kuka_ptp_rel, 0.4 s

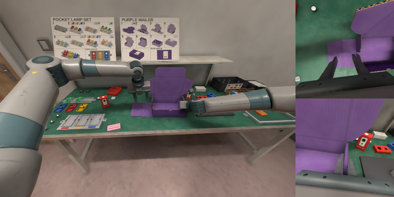R joints 104 31 -125 107 26 -52 103, 781 -125 29, 81 15 -56, 18 -98 -1, 9. L joints 106 34 -103 101 91 -76 80, 668 158 79, 23 -3 -97, 23 -97 9, 60. Torso joints 549. Base. Camera 142 17 492, 81 16 -57, 19 -98 0

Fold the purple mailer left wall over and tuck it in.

R: PTP_REL {A1 -2.08, A2 1.65, A3 1.12, A4 -1.27, A5 -2.33, A6 2.27, A7 -1.63}
R: GRIP(7.8)
L: PTP_REL {A1 -3.08, A2 3.52, A3 -1.30, A4 2.11, A5 -3.72, A6 2.72, A7 -1.18}
